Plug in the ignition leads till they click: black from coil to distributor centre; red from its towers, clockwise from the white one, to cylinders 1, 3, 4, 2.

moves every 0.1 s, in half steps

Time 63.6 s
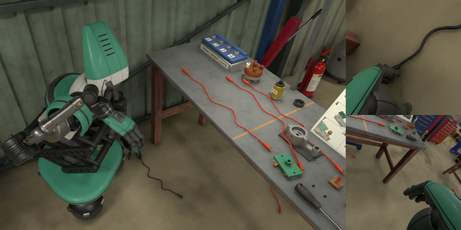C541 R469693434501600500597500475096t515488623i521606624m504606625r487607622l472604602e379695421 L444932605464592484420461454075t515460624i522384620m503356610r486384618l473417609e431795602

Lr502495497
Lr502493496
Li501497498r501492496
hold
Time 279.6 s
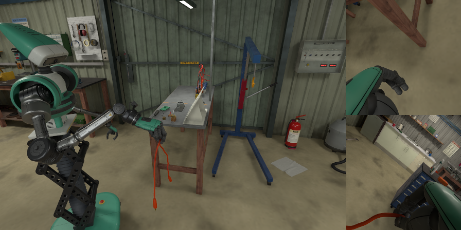C523 R480604434530595499594470485000t515540625i525552626m507551626r490543556l478542551e370599410 L349711633463592489420462453046t515484624i524422626m507423626r490460566l479461559e279614605

R496444596504484487500 L545414510491522485500
R493444595502484489500 L545416510491522485500
R493444595502484489500 L546416508492522487500
R494444597504486487500 L546416508492522487500
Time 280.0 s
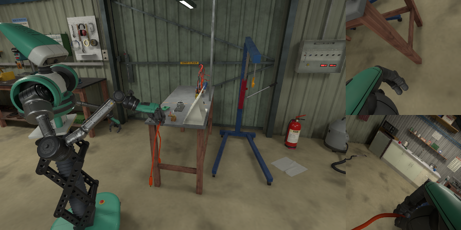C523 R480592455538592504592462496000t515540625i525552626m507551626r490543556l478542551e376600415 L359693635470595489410468469046t515484624i524422626m507423626r490460566l479461559e277606613

R492446599504486487500 L548416507493520485500
R490446598502484487500 L548418505493520485500
R489448596502484487500 L546418506493522485500
R489446596504484487500 L546416506493522483500
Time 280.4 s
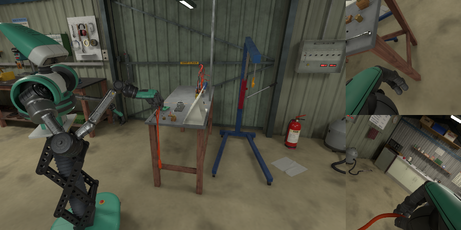C523 R479581476546588510588453505000t516540625i525552626m507551626r490543556l478542551e384600423 L369676636479597489404477485046t515484624i524422626m507423626r490460566l479461559e278600620

R488448598504484487500 L547416503495522483500
R488448598502484487500 L545416502495522483500
R488448598502484487500 L545414502495522483500
R487446596504484487500 L543414500496522480500
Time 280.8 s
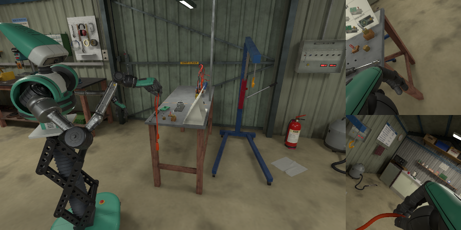C523 R477570497552584516583446514000t515540625i525552626m507551626r490543556l478542551e392599434 L380658636489599488401490502046t515484624i524422626m507423626r490460566l479461559e280596624

R487448596504486487500e534482551 L541414501496522480500
R485448596502486487500 L538414499496522480500
R483448595502484487500 L536412499496522480500
R481448595504484489500 L535410500498522478500
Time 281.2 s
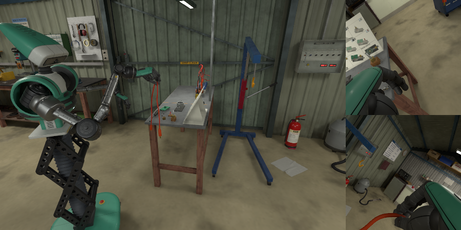C523 R474558518557578523575438522000t516540625i525552626m507551626r490543556l478542551e399594446 L388639636502599487402504519046t515484624i524422626m507423626r490460566l479461559e284595627

R481450597504484487500 L532410498498522478500
R479450597502484487500 L528410499498522478500
R477450594502484487500 L526410499498522478500e521490514
R472450593504486487500 L522412498498520478500e521488514
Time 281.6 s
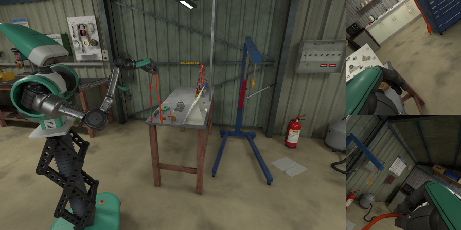C523 R470548539561573531567432530000t516540625i525552626m507551626r490543556l478542551e404589459 L395620636515598484408520535046t515484624i524422626m507423626r490460566l479461559e289594629

R468454589504486487500 L518416497500518478500e518492511
R461460574502486489500e513464528 L514426497500516480500
R456470557502488491500e512464512 L510438498499514484500
R454480535e506480509 L508448497499512486500
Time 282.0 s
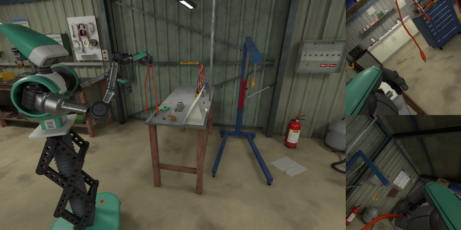C523 R463539556563568538558426534000t516540625i525552626m507551626r490543556l478542551e406582466 L399604635527594482417533545046t515484624i524422626m507423626r490460566l479461559e293592631

R455490521e503486506 L506456497500508488500
R471496507e504490497 L502476500501504494500
L500492500
hold
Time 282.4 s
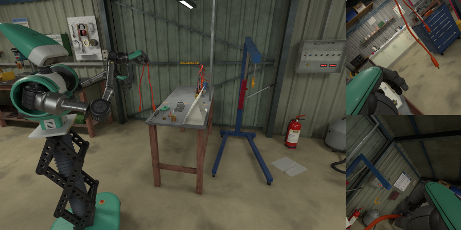C523 R456538559563567539557426534000t516540625i525552626m507551626r490543556l478542551e407580467 L400598635532593481421537549046t515484624i524422626m507423626r490460566l479461559e294591632

hold
hold
hold
hold
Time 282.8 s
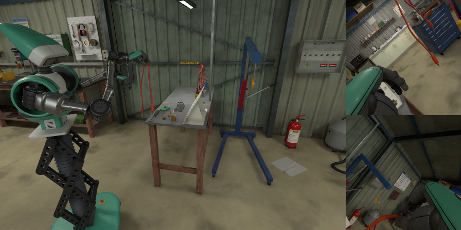C523 R457538559563567539557426534000t516540625i525552626m507551626r490543556l478542551e407580467 L400598635532593481421537549046t515484624i524422626m507423626r490460566l479461559e294591632

hold
hold
hold
hold
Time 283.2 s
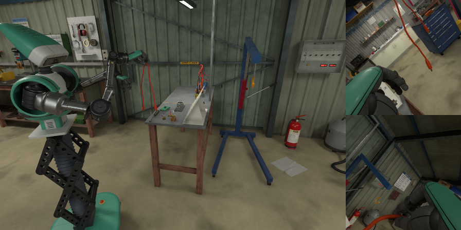C523 R457538559563567539557426534000t516540625i525552626m507551626r490543556l478542551e407580467 L400598635531593481421537549046t515484624i524422626m507423626r490460566l479461559e294591632

hold
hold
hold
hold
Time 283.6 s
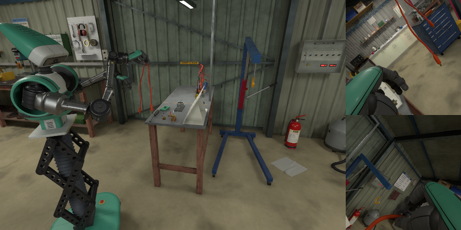C523 R457538559563567539557426534000t516540625i525552626m507551626r490543556l478542551e407580467 L400598635531593481421537549046t515484624i524422626m507423626r490460566l479461559e294591632

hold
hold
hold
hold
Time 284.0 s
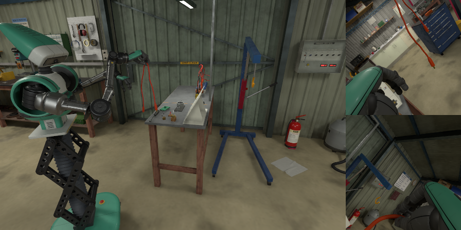C523 R457538559563567539557426534000t516540625i525552626m507551626r490543556l478542551e407580467 L400598635531593481421537549046t515484624i524422626m507423626r490460566l479461559e294591632

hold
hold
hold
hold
